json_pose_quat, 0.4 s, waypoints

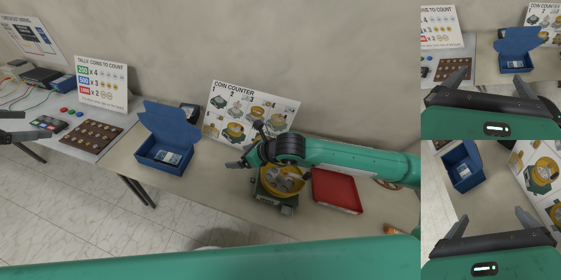R 478 -136 957, 44 51 -74, 70 -71 -8, 110. L 474 454 1163, 70 -36 -61, -55 -82 -14, 110. Base. Head -4 48. Camera 132 -6 1445, 67 -5 -74, -7 -100 0
{"right": {"position": [0.478, -0.136, 0.957], "rotation": [0.171, -0.868, -0.340, -0.319], "gripper": 0.110}, "left": {"position": [0.474, 0.454, 1.163], "rotation": [0.064, 0.851, -0.289, 0.434], "gripper": 0.110}, "base": [0.000, 0.000, 0.000], "head": [-0.069, 0.837]}

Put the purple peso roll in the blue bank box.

{"right": {"position": [0.493, -0.284, 0.955], "rotation": [0.130, -0.909, -0.245, -0.310]}, "left": {"position": [0.475, 0.454, 1.163], "rotation": [0.065, 0.851, -0.288, 0.434]}, "base": [0.000, 0.000, 0.001]}
